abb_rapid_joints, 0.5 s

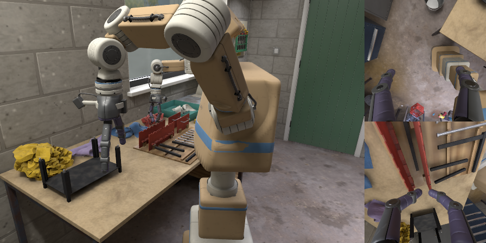R joints 101 73 -104 81 -82 20 -38, 349 -486 166, 2 29 -96, -74 65 18, 12, tips 0 -15 146, 0 14 147. L joints 161 41 -139 112 -79 45 -127, 320 360 380, 0 0 -100, 0 -100 0, 126, tips 0 75 146, 0 -74 147. Torso joints 547. Base. Camera 130 938 672, 4 -94 -34, -100 -5 1
T_ROB_R: MoveAbsJ [101.0,72.6,-103.9,81.4,-82.4,20.1,-38.1], vmax, fine, tool0;
T_ROB_R: g_MoveTo 12.4;
T_ROB_R: Set_thumb [0.0,-14.6,146.0];
T_ROB_R: Set_index [0.0,14.4,146.7];
T_ROB_L: MoveAbsJ [160.9,40.9,-139.3,111.8,-79.4,45.5,-127.4], vmax, fine, tool0;
T_ROB_L: g_MoveTo 126.1;
T_ROB_L: Set_thumb [0.0,74.6,146.0];
T_ROB_L: Set_index [0.0,-74.0,146.6];
Set_torso [546.7];
Set_base [0.0,0.0,0.0];

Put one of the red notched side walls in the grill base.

T_ROB_R: MoveAbsJ [120.7,63.6,-126.4,77.2,-83.3,17.8,-49.8], vmax, fine, tool0;
T_ROB_R: g_MoveTo 12.9;
T_ROB_R: Set_thumb [0.0,-14.8,146.0];
T_ROB_R: Set_index [0.0,14.0,146.4];
T_ROB_L: MoveAbsJ [161.3,40.6,-139.4,111.3,-79.8,46.0,-127.9], vmax, fine, tool0;
Set_torso [542.7];
